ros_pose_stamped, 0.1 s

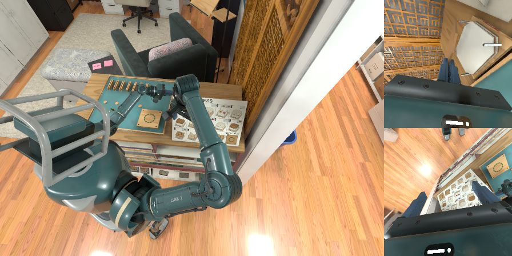R 372 -187 1322, 0 0 -100, 0 100 0, 110. L 687 153 988, 69 -63 -36, -18 34 -92, 3. Base. Camera 47 -425 1952, 43 29 -85, 57 -82 1
right_pose: {position: {x: 0.3724, y: -0.1866, z: 1.3216}, orientation: {x: 0.000, y: 1.000, z: 0.000, w: 0.000}}
right_gripper: {position: 0.1100}
left_pose: {position: {x: 0.6867, y: 0.1525, z: 0.9876}, orientation: {x: -0.282, y: 0.776, z: -0.501, w: 0.259}}
left_gripper: {position: 0.0029}
base: {forward: 0.0000, left: 0.0000, turn_left: 0.000}

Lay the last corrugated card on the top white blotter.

right_pose: {position: {x: 0.3726, y: -0.1867, z: 1.3215}, orientation: {x: 0.000, y: 1.000, z: 0.000, w: 0.000}}
left_pose: {position: {x: 0.6868, y: 0.1525, z: 0.9857}, orientation: {x: -0.281, y: 0.777, z: -0.500, w: 0.259}}
left_gripper: {position: 0.0002}
